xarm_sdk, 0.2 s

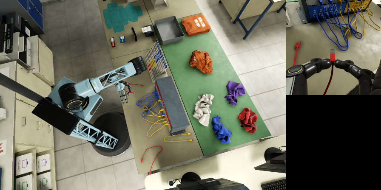R 440 -141 102, 6 -70 -72, -97 -22 13, 6, tips 0 -17 158, 30 126 156, 0 12 160, -30 126 156. Camera -26 -639 1659, 30 22 -93, 48 -88 -5
arm.set_servo_cartesian([440.2, -141.0, 102.3, 169.7, -43.3, -70.0])
arm.set_gripper_position(36)
arm.move_thumb(0.0, -17.4, 158.3)
arm.move_index(30.3, 126.3, 155.5)
arm.move_middle(0.0, 12.3, 160.1)
arm.move_ring(-30.3, 126.2, 155.6)

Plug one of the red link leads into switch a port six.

arm.set_servo_cartesian([399.5, -173.6, 123.2, 169.7, -43.3, -68.5])
arm.set_gripper_position(0)
arm.move_thumb(0.0, -10.6, 154.1)
arm.move_index(30.3, 126.4, 155.7)
arm.move_middle(0.0, 1.3, 154.0)
arm.move_ring(-30.3, 125.4, 156.3)
